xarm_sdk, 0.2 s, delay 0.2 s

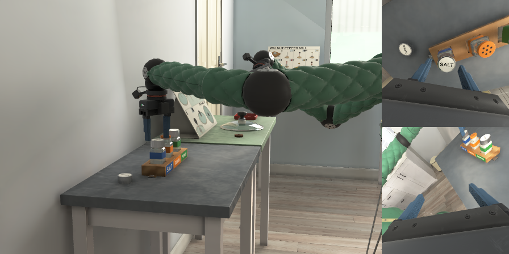R 650 -46 1006, -9 87 -49, 91 -13 -39, 110. L 847 414 884, 1 0 -100, -42 -91 -1, 66. Camera 112 1831 1188, 39 -90 -17, -92 -40 -1
right.set_servo_cartesian([650.2, -45.7, 1006.2, -141.4, -51.4, 50.2])
right.set_gripper_position(850)
left.set_servo_cartesian([847.3, 414.5, 884.1, -179.7, -0.2, -24.7])
left.set_gripper_position(507)

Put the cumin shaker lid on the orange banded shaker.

right.set_servo_cartesian([650.1, -45.8, 1006.2, -141.3, -51.4, 50.1])
left.set_servo_cartesian([849.0, 452.0, 910.8, -177.2, -8.6, -19.1])
